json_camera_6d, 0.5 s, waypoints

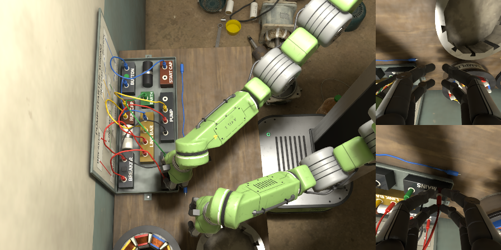R -51 155 1212, -24 36 90, 29 91 -29, 12, tips 18 -14 147, 18 14 147, -18 9 146, -18 -8 146. L 27 262 1114, -24 31 92, -5 94 -33, 12, tips 18 14 147, 18 -14 147, -18 -14 147, -18 14 146. Base. Camera 1274, -2 -33 -94
{"right": {"position": [-0.051, 0.155, 1.212], "rotation": [0.927, -0.188, 0.325, 0.287, 0.913, -0.289], "gripper": 0.012, "thumb": [0.018, -0.014, 0.147], "index": [0.018, 0.014, 0.147], "middle": [-0.018, 0.009, 0.146], "ring": [-0.018, -0.008, 0.146]}, "left": {"position": [0.027, 0.262, 1.114], "rotation": [0.969, 0.123, 0.215, -0.047, 0.943, -0.329], "gripper": 0.012, "thumb": [0.018, 0.014, 0.147], "index": [0.018, -0.014, 0.147], "middle": [-0.018, -0.014, 0.147], "ring": [-0.018, 0.014, 0.146]}, "base": [0.000, 0.000, 0.000]}

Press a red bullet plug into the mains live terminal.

{"right": {"position": [-0.047, 0.157, 1.226], "rotation": [0.928, -0.191, 0.320, 0.287, 0.913, -0.289], "gripper": 0.012, "thumb": [0.018, -0.014, 0.147], "index": [0.018, 0.014, 0.147], "middle": [-0.019, -0.001, 0.142], "ring": [-0.021, 0.001, 0.143]}, "left": {"position": [0.027, 0.262, 1.114], "rotation": [0.969, 0.123, 0.214, -0.047, 0.943, -0.329], "gripper": 0.013, "thumb": [0.018, 0.014, 0.147], "index": [0.018, -0.014, 0.147], "middle": [-0.018, -0.014, 0.147], "ring": [-0.018, 0.015, 0.146]}, "base": [0.000, 0.000, 0.000]}
